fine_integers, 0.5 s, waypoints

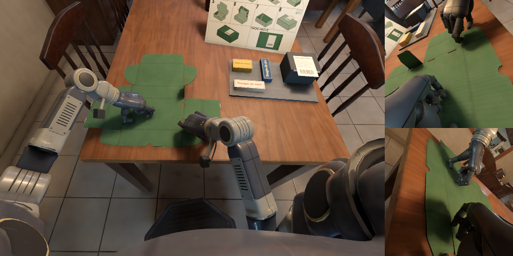R 394 -68 760, 22 -6 -97, 64 76 10, 32, tips 14 13 108, 16 78 108, 6 44 74, -10 40 66, -21 39 60. L 492 129 759, -8 1 -100, -17 98 2, 30, tips 16 -16 107, 16 -77 107, 6 -44 74, -10 -40 66, -22 -39 60. Base. Head -9 60. Camera 93 -12 1339, 49 -8 -87, -16 -99 0
39371,-6774,76049,10128,27248,286,3246,1376,1341,10770,1597,7807,10756,602,4365,7430,-973,4035,6631,-2116,3929,6001,49165,12934,75899,2666,-30522,-257,2974,1600,-1575,10703,1603,-7742,10709,615,-4357,7407,-985,-4022,6645,-2152,-3911,6006,0,0,0,-1601,10519

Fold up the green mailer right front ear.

39435,-6379,76649,10041,27315,418,1720,1905,1852,10578,1623,7839,10741,607,4356,7339,-912,4019,6619,-2049,3932,5991,48964,12956,74310,2643,-30400,-427,3203,1639,-1497,10673,1501,-8048,11113,615,-4354,7343,-986,-4024,6651,-2133,-3912,6016,-1,-1,-1,-1568,10430
